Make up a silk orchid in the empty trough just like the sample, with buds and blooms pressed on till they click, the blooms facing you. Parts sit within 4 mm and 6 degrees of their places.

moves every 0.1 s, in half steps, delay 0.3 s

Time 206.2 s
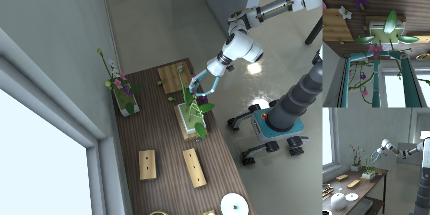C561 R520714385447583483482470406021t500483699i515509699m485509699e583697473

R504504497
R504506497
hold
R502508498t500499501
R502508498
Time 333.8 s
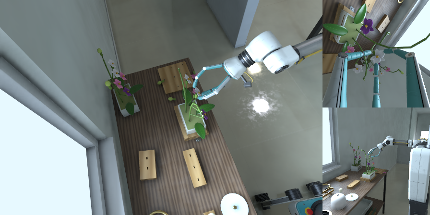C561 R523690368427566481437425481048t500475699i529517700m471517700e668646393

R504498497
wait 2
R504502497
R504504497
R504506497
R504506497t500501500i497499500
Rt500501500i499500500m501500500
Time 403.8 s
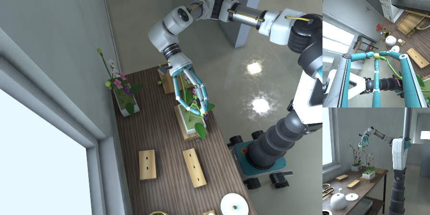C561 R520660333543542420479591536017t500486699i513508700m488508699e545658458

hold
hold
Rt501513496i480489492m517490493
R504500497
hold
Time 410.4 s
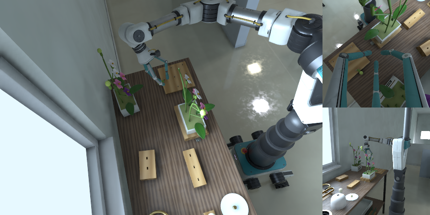C561 R480721407540589477424519438033t500477700i520512699m480511700e540657452

R465598568508428513500
R470586559507438509500e487526467
R478564546505452507500
R484544531505466505500
R492522517503480504500
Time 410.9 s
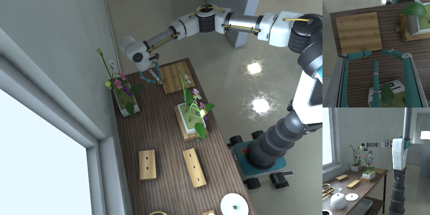C561 R471745425534594501466514407033t500477700i520512699m480511700e537665445

R499510506
R502500502
hold
hold
hold
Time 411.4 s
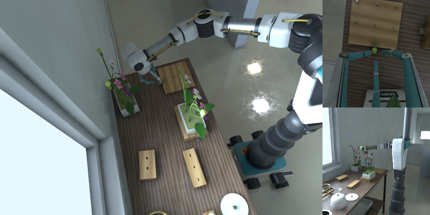C561 R467754433529595511489515402033t500477700i520512699m480511700e535667442

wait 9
R507508503504512499500
R509522509506522499500
R514534510506522499500
R516536510504514499500
R517534508
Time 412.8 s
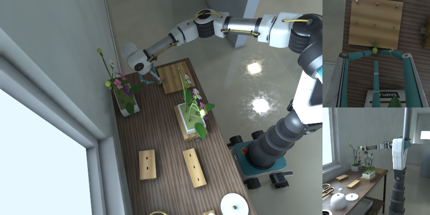C561 R467755433530595511486516402033t500477700i520512699m480511700e536668442

R517528506
R515520504
R510514503
hold
hold
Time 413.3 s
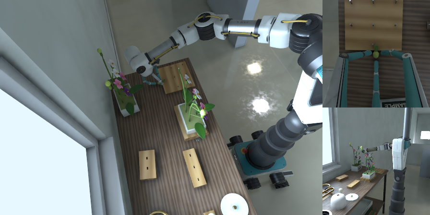C561 R470763435531594511478519404033t500477700i520512699m480511700e536671442

hold
Rt500503500i498499500m503498500
Rt500505500i496497500m505497500
Rt500506500
Rt500505500i496498500m505497500
Rt500505500i496498500m505497500
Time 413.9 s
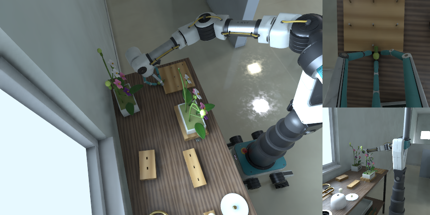C561 R471765436531594511478518404033t500477700i520512699m480511700e537672443

Rt500505500i496498500m505497500
Rt500501500i496498500m501500500
Rt500503499i497498499m504498498
Rt500507497i492495497m510495496
Rt500506498i494497498m508495497
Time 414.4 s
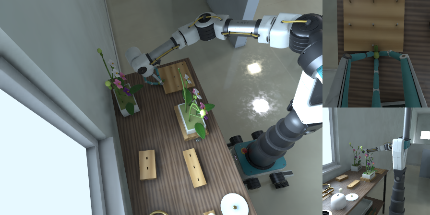C561 R471765436531594511478518404018t500485700i514508700m487507700e537672443

R504494497i494497498
R500478498
R494460499i494496498m506496498
R490444499
R490442499
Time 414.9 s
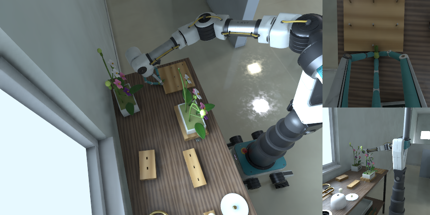C561 R471765436531594511478519404016t500486699i513508700m488507699e537672443

R492448499
R494460499
R498476498
hold
hold
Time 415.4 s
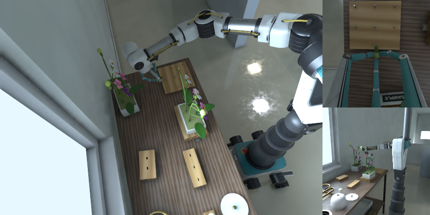C561 R468755436531595511478518404015t500486699i513508700m489506699e536668443

hold
R499506492491492521500i494495497m505497498e533496550
R496516484482482543500e568496597
R497522482478478556500
R499524482477478554500t500506498i493495497m507497498
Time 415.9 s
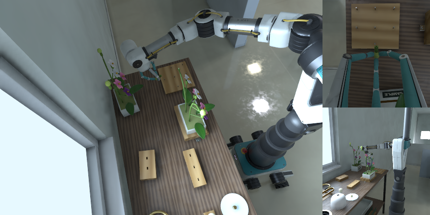C561 R467753436531594511478518404015t500486699i513508700m489506699e536667443

R497526482484482541500i492494497m508496498
R498528486488488528500i493495497m506497498
R501526490494492517500t500504499i494495498m505497499
R503524495
R501518496
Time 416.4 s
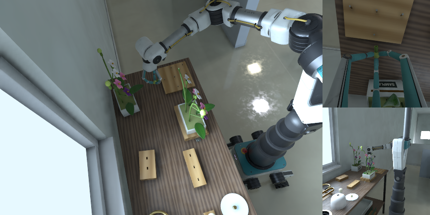C561 R464758432499600501488500401015t500486699i513507699m489506699e551667462

R504514497m505497498
R502506498
hold
hold
hold
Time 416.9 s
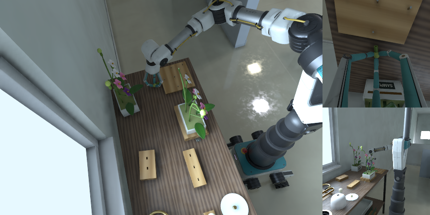C561 R463764431491600498491497400015t500486699i514507699m489506700e554669464

Rt500503499i496498499m502498499
Rt500501500i499500500m501500500
Rt500499500i501500500m499500500
Rt500498500i502500500m499501500
Rt500497500i502501500m498501500
Rt500497500i502501500m497502500
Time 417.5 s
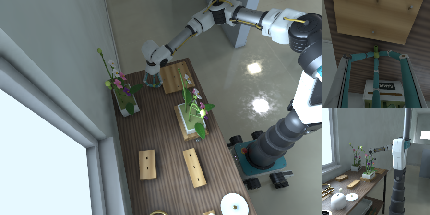C561 R463764431491600498491497400016t500486699i514508700m489507700e554669464

Rt500494500i505503500m493504500
Ri503502500
Ri502502500
hold
R504486499
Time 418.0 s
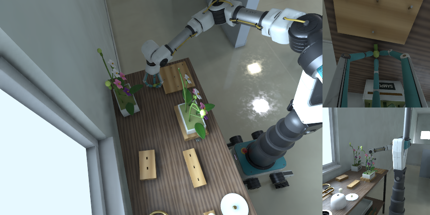C561 R463764431491600498491497400025t500481700i518509700m485509700e554669464

R506464499
R508442501
R508428501
R510432501
R508444499
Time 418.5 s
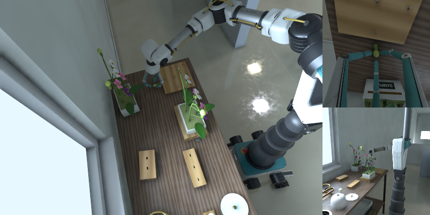C561 R463762431491600498491497400032t500478700i519511700m481511700e554669465

R506460499
R504476499
hold
hold
hold
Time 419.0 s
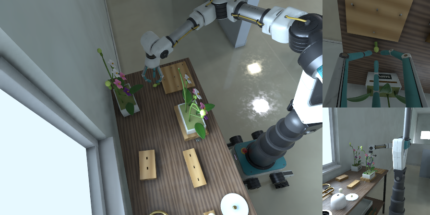C561 R464750432491600498491497400032t500478700i519511700m481511700e556664467

R502480498497538496500t500499500i501501500m499500500e491492495
R501464496497576492500
R499454496497604490500t500499500
R499458496499612490500
R498474498501614492500
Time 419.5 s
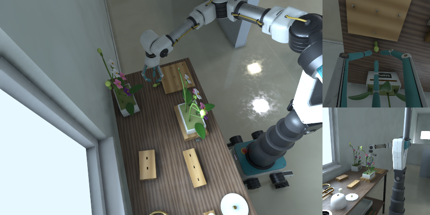C561 R465749432492600498487497401032t500478700i520511700m480511700e556664467

R495492497503616492500
R493514495503616492500e471510470
R490530497505616491500
R490540497507616493500
R490544497509614495500
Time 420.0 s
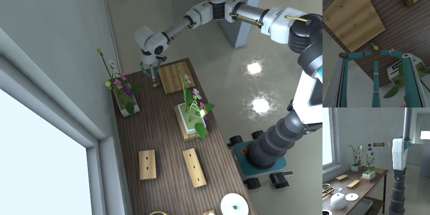C561 R464742431498600501420499440034t500477700i520512700m480511700e552663464

R492542497510604497500
R493538497510592497500
R495526497508572497500
R497518496506550499500
R500510498504528499500
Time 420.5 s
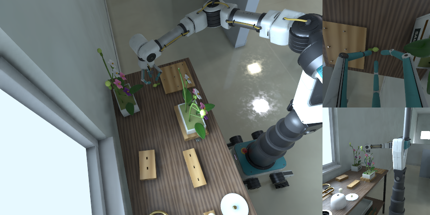C561 R462750431506600504402505519034t500477700i520512700m480511700e546667456

hold
hold
hold
hold
hold
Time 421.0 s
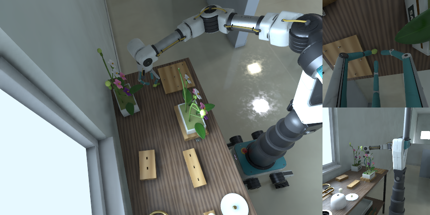C561 R461755431509599505415505552034t500477700i520512700m480511700e543670452

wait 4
R508512499e500500500
R512526498
R514536500
R514538500498502502500
R512534500
R512528498
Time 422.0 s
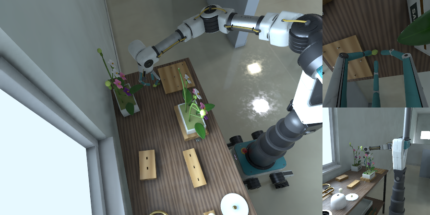C561 R462758431509599505415505552034t500477700i520512700m480511700e543670453

R510520499500500500500
R508514499
hold
hold
R502498498
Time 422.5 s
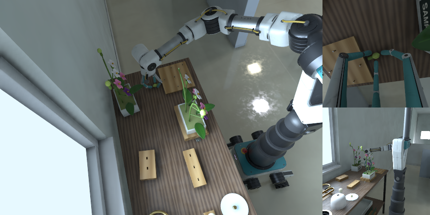C561 R464765431509600505415505553034t500477700i520512700m480511700e545673453

Rt500505500i495497500m506497500
hold
Rt500505500i495497500
Rt500505500i495497500m505497500
Rt500505500i495497500m506497500
Rt500501500i499500499m502499499
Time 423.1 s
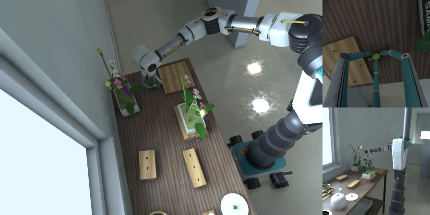C561 R464766431509599505415505553025t500481700i517510700m484509700e545674453

Rt500507497i489494495m511494495
Rt500515494i480488491m520488491
Rt500521492i473484488m527484488
Ri474485489m527485488
R504482497
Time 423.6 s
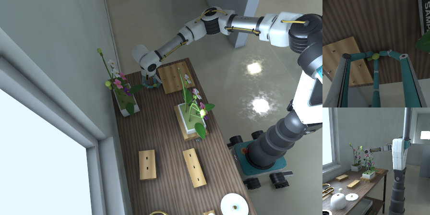C561 R464766431509599505415505553020t500484700i515508700m486508700e545674453

R502456498
R502438498m526484488
R502434500
R502448498
R502468498
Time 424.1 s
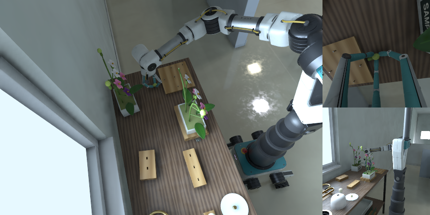C561 R464763431509599505415505553016t500486699i513507699m488508699e545673454

hold
hold
hold
hold
R521458491479480497500
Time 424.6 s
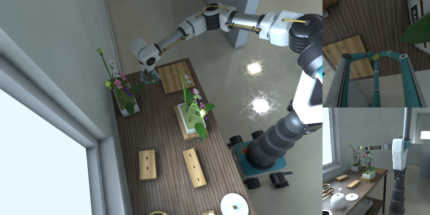C561 R464754431509600505415505553016t500486699i513507699m487507699e545670455

R538420483459462494500
R552388481443450494500e533460550
R555380476437444495500e534460544
R555380476433444499500e534466540
R555382472432444504500e531472534
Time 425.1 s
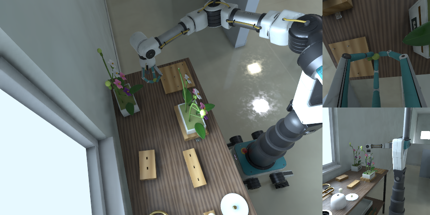C561 R467747429511599493409513540016t500486699i513507699m487507699e547668458

R557382474431448510500
R557382474431450514500
R557384474430454518500
R557386472430456520500
R557386472429460526500
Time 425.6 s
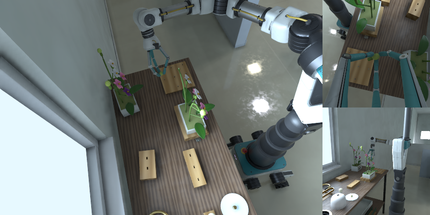C561 R480719420521584450402517489016t500486699i513507699m487507699e557659470

R557388472427464528500
R557390472428468532500
R556396470428472534500
R550412469436478533500
R544432468447484528500
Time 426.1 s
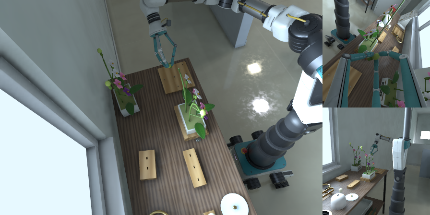C561 R491696414526558423409489461016t500486699i513507699m487507699e564658474

R534458469462490519500
R525480474475494512500
R517496479487498506500
R510504484
Ri475486489m526483487
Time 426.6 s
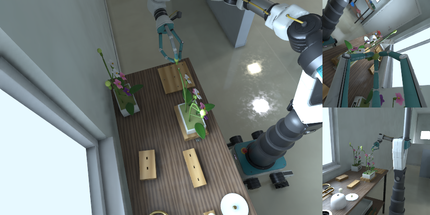C561 R500680407528530409420455460016t500486699i513507699m487507699e571658479

R505502493498500500500
hold
hold
hold
hold
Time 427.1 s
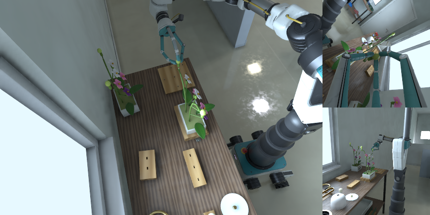C561 R501680404528526408421452462016t500485699i513508699m487507699e573658480

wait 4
R504498497505500503500
R506500499509500507500
hold
R506498499505500505500
R504498497i476485490m527484487
hold
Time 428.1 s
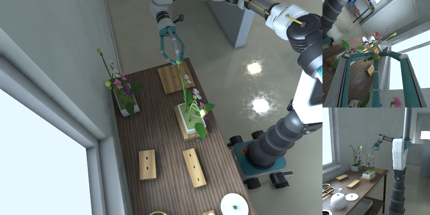C561 R502681404528529408422451461016t500485699i513508699m487507699e573658480

hold
hold
R503500495500500498500
R503500493
R503502492
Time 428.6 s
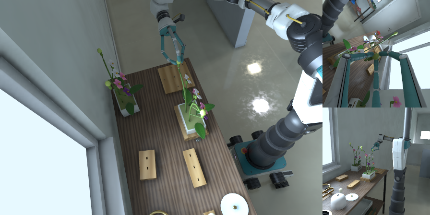C561 R502681404527531409423450460016t500485699i513507699m487507699e574657480

hold
R503502493
hold
R501502496
R501500496e493498497
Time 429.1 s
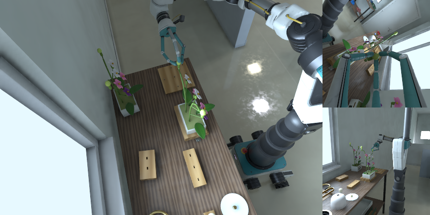C561 R502681403528530409422451460016t500485699i513507699m487507699e573658480

R501500496e493498497
Re498500498
hold
hold
hold
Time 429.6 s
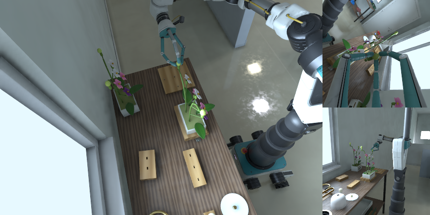C561 R502682403528530409422451461016t500485699i513507699m487507699e573658480

R504498497
hold
R504500499
R504500499
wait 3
R504500497i475485488m526485488
R504502497498500502500
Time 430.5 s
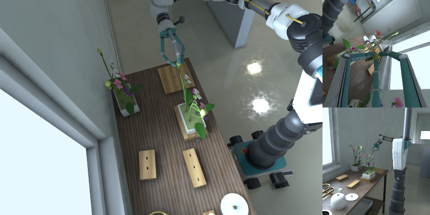C561 R502683403527530409422451461016t500485699i513507699m487507699e573658480

R504504497
R504504497
R502504498
R502504498
R504504497
R504504499
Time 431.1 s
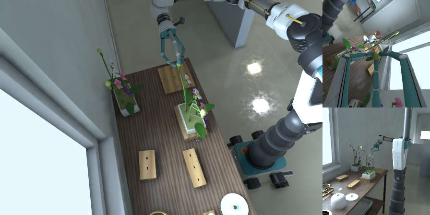C561 R502684403527530408423450461016t500485699i513507699m487507699e574658480

R504506497
R504508497
R504508497
R504508497
R503508495
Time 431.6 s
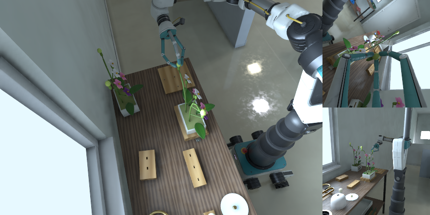C561 R502685403527529408423450461016t500486698i513508699m488508699e573658480

hold
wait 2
R503504495504500499500
R503500493t500513496i480488492m519487492
Rt500504499i493496498m507495498
Rt500499500i501500500m499500500
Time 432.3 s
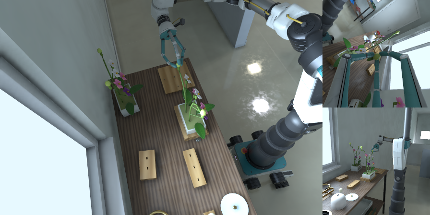C561 R502685403527529408423450461016t500488698i514509699m489509699e573658480

Rt500499500i501501500m499500500
R503500495t500498500i501501500m498501500
Rt500498500i501501500m498501500
Rt500494500i504502500m494503500
Rt500490501i507504500m490504500
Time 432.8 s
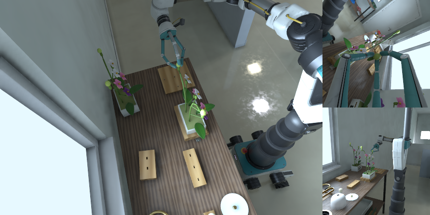C561 R502686403527530409422451461020t500486698i516510700m488510699e573658480

Rt500490501i506503500
Ri504501500
Rm498500500
hold
R502496502t500499501
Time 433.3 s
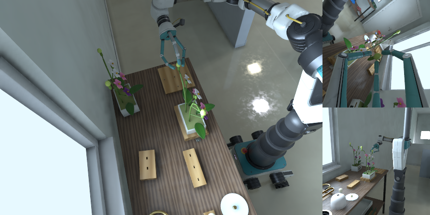C561 R502686403527530409423451460038t500476699i522514700m478514700e573658480

R497490521
R490482542
R486478557
R484478559
R489480550
R491484538
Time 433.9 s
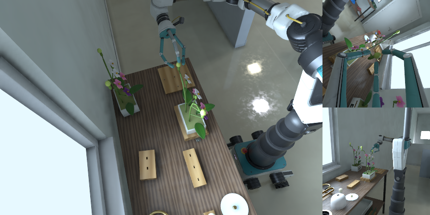C561 R501684406527531409423450461042t500473700i524514700m476514700e573658480

R497488521
hold
R502496502
hold
hold
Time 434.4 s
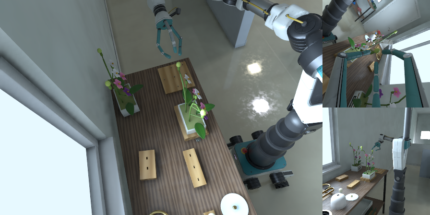C561 R498681416527530409423451461042t500473700i524514700m476514700e571658478

hold
hold
Re493512495
Re493522493
Re495528493
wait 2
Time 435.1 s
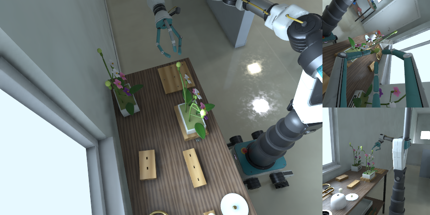C561 R498681417527531409423451460042t500473700i524514700m476514700e570659478

hold
hold
R505496503
R516486538t500495500i505503500m495503500
R526474571t500489500i509506500m490505500
R529472577t500487500i511507500m489507500
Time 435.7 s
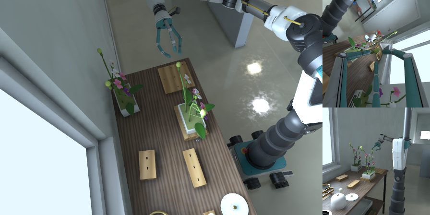C561 R498681417527531409423451460042t500473700i524514700m476514700e570662478

R525478559
R516484540
R512488531
R514488528m499500500
R514488526e496480501
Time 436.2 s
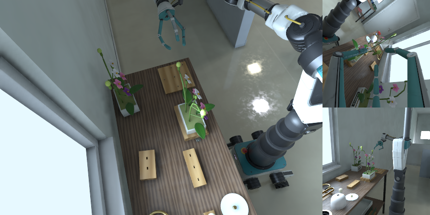C561 R501678428527530409423450461067t500460700i534520700m466520700e573659480

R514486526e496462503
R512486525e494448503
R511488521
R511490521
R511494519
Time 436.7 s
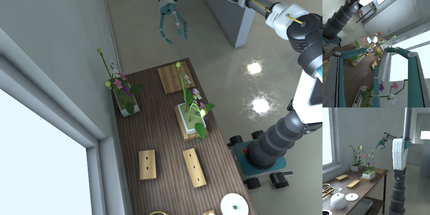C561 R503676435527530409423451460070t500459700i535521700m464521700e574655481

R510494517
R510492517e491470495
R510492513
hold
hold
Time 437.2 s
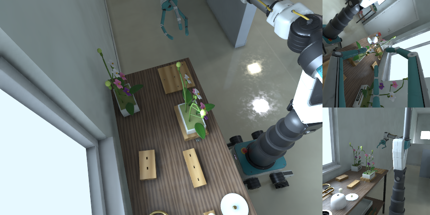C561 R505674440527530409422451461070t500459700i535521700m464521700e575650481

hold
hold
hold
Re489496493
Re489496493
